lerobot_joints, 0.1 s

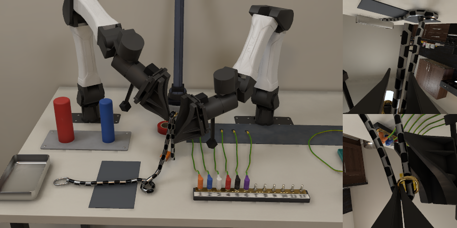R joints 33 -8 115 17 65 -17, 366 -30 182, 39 76 -52, -89 46 0, 4. L joints 36 -1 145 -41 64 -8, 356 -6 110, 44 -88 -20, 90 44 4, 28. Camera 1322 -1 710, -88 -1 -48, -2 100 1
{"right_j1.pos": 32.7, "right_j2.pos": -7.8, "right_j3.pos": 115.3, "right_j4.pos": 17.4, "right_j5.pos": 64.6, "right_j6.pos": -16.5, "right_grip.pos": 5, "left_j1.pos": 36.5, "left_j2.pos": -1.0, "left_j3.pos": 145.4, "left_j4.pos": -41.1, "left_j5.pos": 63.6, "left_j6.pos": -8.4, "left_grip.pos": 37}

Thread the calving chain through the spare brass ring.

{"right_j1.pos": 32.7, "right_j2.pos": -7.8, "right_j3.pos": 115.3, "right_j4.pos": 17.4, "right_j5.pos": 64.6, "right_j6.pos": -16.5, "right_grip.pos": 0, "left_j1.pos": 37.1, "left_j2.pos": 0.2, "left_j3.pos": 144.2, "left_j4.pos": -41.3, "left_j5.pos": 64.2, "left_j6.pos": -8.3, "left_grip.pos": 38}
